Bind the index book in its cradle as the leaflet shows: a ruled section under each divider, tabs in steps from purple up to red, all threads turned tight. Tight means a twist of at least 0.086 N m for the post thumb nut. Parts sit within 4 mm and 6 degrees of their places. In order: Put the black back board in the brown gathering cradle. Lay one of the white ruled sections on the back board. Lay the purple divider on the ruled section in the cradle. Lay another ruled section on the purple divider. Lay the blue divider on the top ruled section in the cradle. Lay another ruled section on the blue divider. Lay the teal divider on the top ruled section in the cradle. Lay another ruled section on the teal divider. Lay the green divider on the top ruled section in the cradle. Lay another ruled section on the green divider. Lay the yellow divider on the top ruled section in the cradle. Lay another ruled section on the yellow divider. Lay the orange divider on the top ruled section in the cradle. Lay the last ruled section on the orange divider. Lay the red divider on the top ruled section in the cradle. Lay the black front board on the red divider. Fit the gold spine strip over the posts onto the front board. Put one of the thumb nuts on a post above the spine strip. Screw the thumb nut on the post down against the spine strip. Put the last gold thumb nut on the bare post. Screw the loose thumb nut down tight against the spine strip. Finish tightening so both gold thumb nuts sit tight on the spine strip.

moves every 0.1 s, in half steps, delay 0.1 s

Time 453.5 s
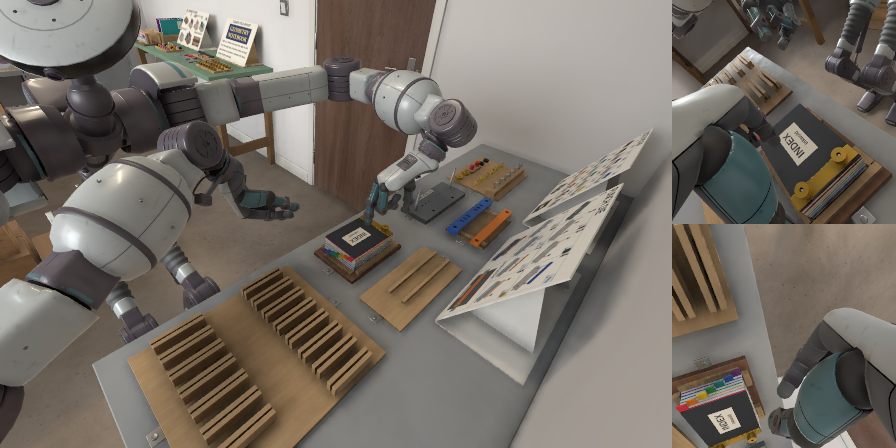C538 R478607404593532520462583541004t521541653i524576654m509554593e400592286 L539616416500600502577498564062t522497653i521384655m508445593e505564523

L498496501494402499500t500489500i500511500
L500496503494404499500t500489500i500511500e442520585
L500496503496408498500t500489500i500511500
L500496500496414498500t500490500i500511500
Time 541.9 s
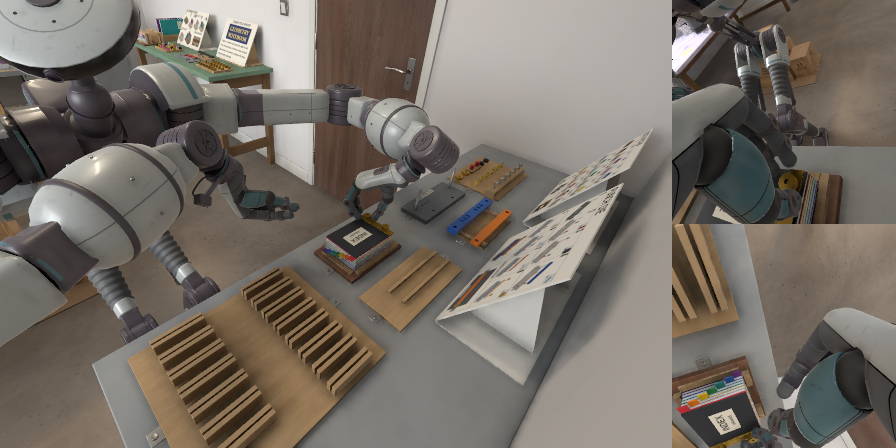C538 R478608404593532520462583541004t521540653i524576655m509555593e397574283 L527626428496600504598505481024t521464653i533420654m509420654e510582515

Rt500490500i499510500 L501470502t500503500e500472503
Rt500491500 L502460503t500502500m500498500e500462500
Ri499505500 L509450509t500504500i500496500m500495500e498444501
L514448512t500508500i500492500m500492500e496436505
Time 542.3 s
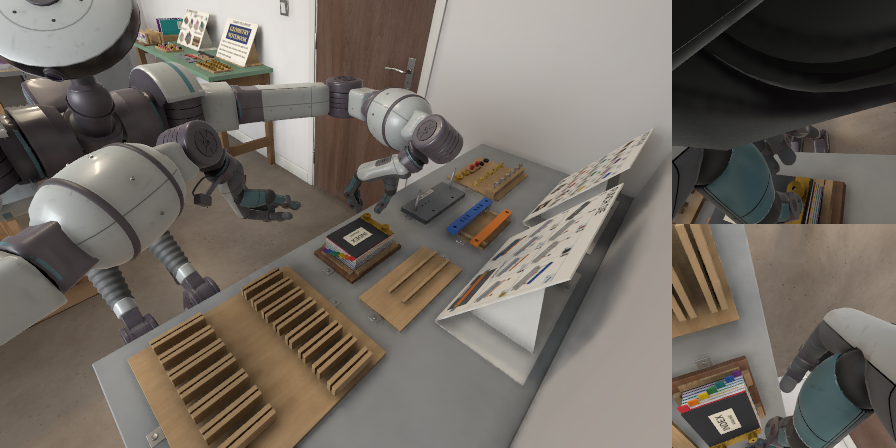C538 R478607404593532520462583541019t521530653i523585655m509555593e397574283 L528619429496600504598505481031t521468653i533417654m509416654e509576515

Re502506499 L516446516t500509500i500491500m500491500e493436505
Re500494500 L516448516e491434504
L515454514e490436503
L511464512e491452501
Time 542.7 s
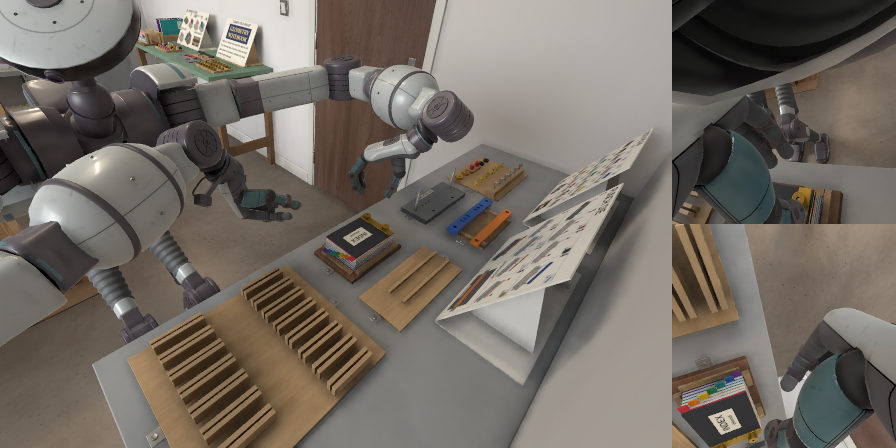C538 R478607404593532520462583541021t521529653i522586655m509555593e397573283 L532606433495600503598505481049t521476653i533407654m509407654e507558516

L507478507e494468499
L504492502
hold
hold
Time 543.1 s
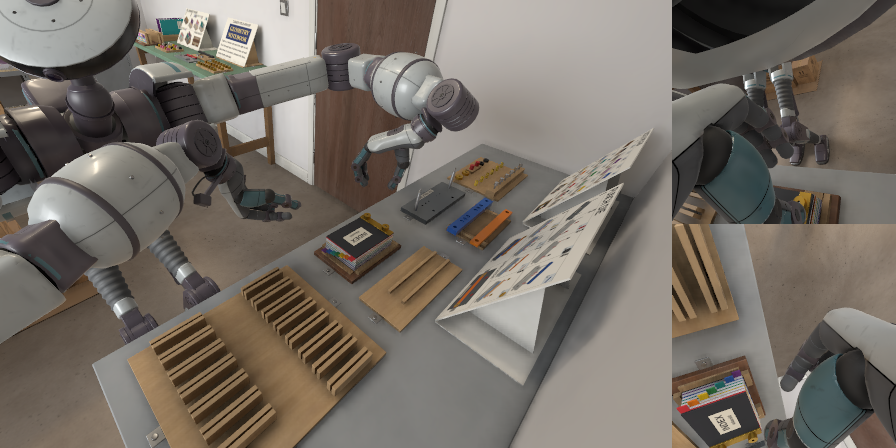C538 R478608404593532520462583541021t521529653i522586655m509555593e397573283 L533603434495600504598505481049t521477653i533407654m509407654e507554516

hold
L500498500
hold
hold
hold
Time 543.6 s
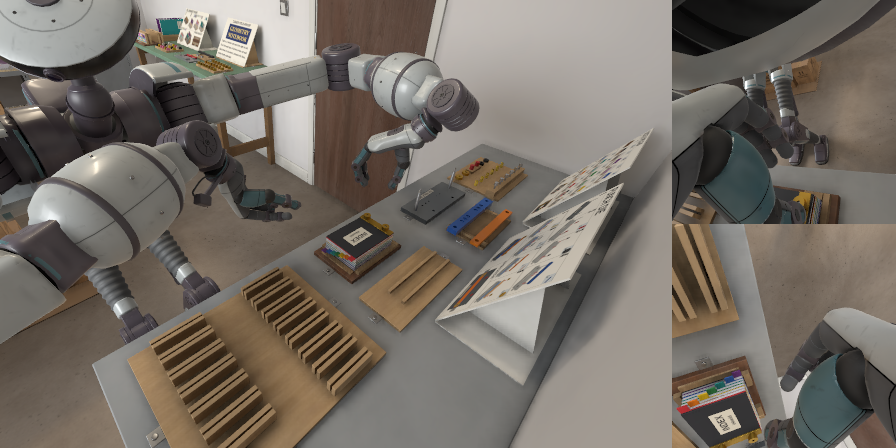C538 R478608404593532520462583541021t521529653i522586655m509555593e397573283 L533603434496600504598505481049t521477653i533407654m509407654e507554516

hold
hold
hold
hold
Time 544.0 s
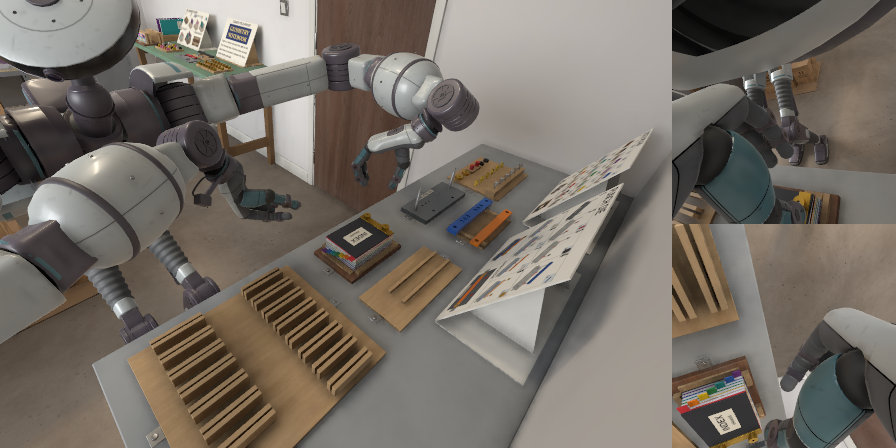C538 R478608404593532520462583541021t521529653i522586655m509555593e397573283 L533603434496600504598505481049t521477653i533407654m509407654e507554516

hold
hold
hold
hold
